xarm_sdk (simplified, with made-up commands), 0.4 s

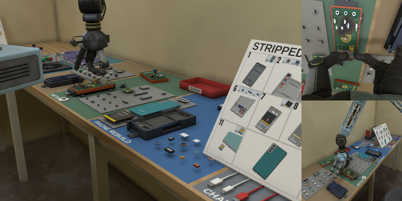R 667 176 61, 1 0 -100, 33 94 0, 14, tips 0 -20 158, 30 124 157, 0 17 161, -30 124 157. Camera -324 -747 390, 79 53 -32, 55 -83 -2
arm.set_servo_cartesian([666.7, 175.7, 60.9, 179.9, 0.5, 160.5])
arm.set_gripper_position(76)
arm.move_thumb(0.0, -19.8, 158.3)
arm.move_index(30.3, 124.2, 157.3)
arm.move_middle(0.0, 17.0, 160.6)
arm.move_ring(-30.3, 124.2, 157.1)

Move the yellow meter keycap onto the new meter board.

arm.set_servo_cartesian([658.7, 179.1, 42.8, 180.4, 0.0, 159.9])
arm.set_gripper_position(77)
arm.move_thumb(0.0, -19.6, 158.3)
arm.move_index(30.3, 124.4, 157.0)
arm.move_middle(0.0, 17.2, 160.6)
arm.move_ring(-30.3, 123.7, 157.7)
